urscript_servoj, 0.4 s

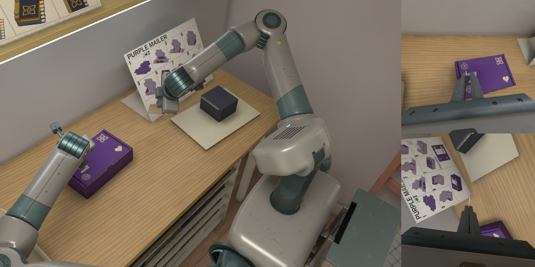R joints 123 39 -117 123 -104 84 37, 617 -255 198, 48 -28 -83, -56 63 -54, 0. L joints 90 35 -86 107 69 -70 72, 700 86 128, 46 -26 -85, -10 -97 24, 13. Torso joints 611. Base. Camera 10 509 1097, 33 -60 -73, -81 -57 10
servoj([2.1472, 0.6830, -2.0475, 2.1466, -1.8173, 1.4619, 0.6536]) # right
rq_move(254) # right
servoj([1.5717, 0.6178, -1.5052, 1.8649, 1.1985, -1.2272, 1.2612]) # left
rq_move(229) # left
set_torso([0.611])
set_base([0.000, 0.000, 0.0000])

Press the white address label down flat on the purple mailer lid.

servoj([2.0842, 0.5349, -2.0280, 2.1563, -2.0236, 1.3388, 0.5521]) # right
servoj([1.5685, 0.5229, -1.4769, 1.5934, 1.4533, -1.2135, 1.0507]) # left
